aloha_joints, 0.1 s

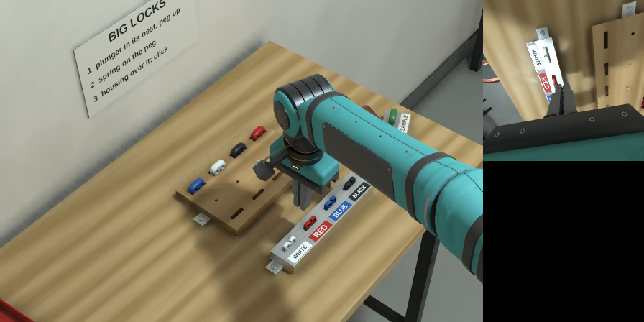R joints -1 -6 115 0 71 68, 584 14 74, 0 0 -100, 92 40 0, 3. Camera -210 479 1141, 63 -28 -72, -43 -90 -3
[-0.026, -0.096, 2.000, 0.000, 1.231, 1.183, 0.03]

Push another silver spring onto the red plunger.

[-0.012, -0.121, 2.043, -0.004, 1.218, 1.170, 0.00]
